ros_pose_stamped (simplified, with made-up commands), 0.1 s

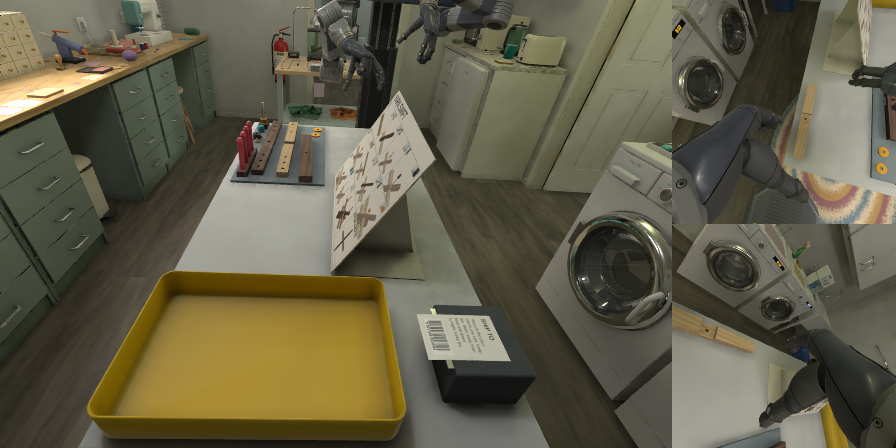R 648 -160 1018, 36 2 -93, 40 90 17, 96, tips 15 -12 123, 23 106 124, 6 106 125, -10 40 66, -21 39 60. L 467 17 1110, -5 -51 -86, -78 -52 35, 96, tips 15 12 123, 21 -106 124, 4 -106 125, -13 -107 122, -28 -104 102. Base. Camera 1756 -301 1276, -81 7 -58, 3 100 6
right_pose: {position: {x: 0.6479, y: -0.1598, z: 1.0180}, orientation: {x: 0.219, y: 0.958, z: 0.050, w: 0.178}}
right_gripper: {position: 0.0960}
right_thumb: {thumb_x: 0.0150, thumb_y: -0.0123, thumb_z: 0.1230}
right_index: {index_x: 0.0232, index_y: 0.1055, index_z: 0.1243}
right_middle: {middle_x: 0.0061, middle_y: 0.1063, middle_z: 0.1253}
right_ring: {ring_x: -0.0097, ring_y: 0.0397, ring_z: 0.0662}
right_little: {little_x: -0.0215, little_y: 0.0389, little_z: 0.0599}
left_pose: {position: {x: 0.4669, y: 0.0175, z: 1.1103}, orientation: {x: 0.866, y: -0.423, z: 0.091, w: 0.249}}
left_gripper: {position: 0.0960}
left_thumb: {thumb_x: 0.0150, thumb_y: 0.0120, thumb_z: 0.1231}
left_index: {index_x: 0.0211, index_y: -0.1057, index_z: 0.1242}
left_middle: {middle_x: 0.0040, middle_y: -0.1062, middle_z: 0.1253}
left_ring: {ring_x: -0.0126, ring_y: -0.1069, ring_z: 0.1216}
left_little: {little_x: -0.0282, little_y: -0.1044, little_z: 0.1022}
base: {forward: 0.0000, left: 0.0000, turn_left: 0.000}

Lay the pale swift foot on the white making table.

right_pose: {position: {x: 0.6485, y: -0.1072, z: 0.9849}, orientation: {x: 0.151, y: 0.971, z: 0.035, w: 0.181}}
right_thumb: {thumb_x: 0.0149, thumb_y: -0.0120, thumb_z: 0.1231}
right_index: {index_x: 0.0231, index_y: 0.1056, index_z: 0.1243}
right_middle: {middle_x: 0.0059, middle_y: 0.1063, middle_z: 0.1253}
right_ring: {ring_x: -0.0098, ring_y: 0.0398, ring_z: 0.0661}
right_little: {little_x: -0.0213, little_y: 0.0389, little_z: 0.0599}
left_pose: {position: {x: 0.4672, y: 0.0179, z: 1.1105}, orientation: {x: 0.866, y: -0.423, z: 0.091, w: 0.249}}
